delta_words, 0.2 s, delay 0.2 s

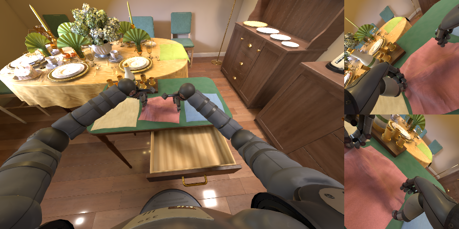R 30 522 510, 0 100 0, -23 0 97, 62, tips 15 8 125, 21 85 125, 4 86 125, -13 86 121, -28 89 109. L -169 490 500, -1 100 0, -6 0 -100, 0, tips 19 -44 123, 22 -57 124, 6 -45 125, -10 -43 56, -22 -42 51. Base. Head -6 50. Camera 1349, 0 77 64, 100 0 0

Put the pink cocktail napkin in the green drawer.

R down 9 away 1 tipaway 0 open 1t500500500i500500500m500499500r500500500l500500500 Lt500476488i499509497m498511493r500500500l500501501 B500500500 E500500
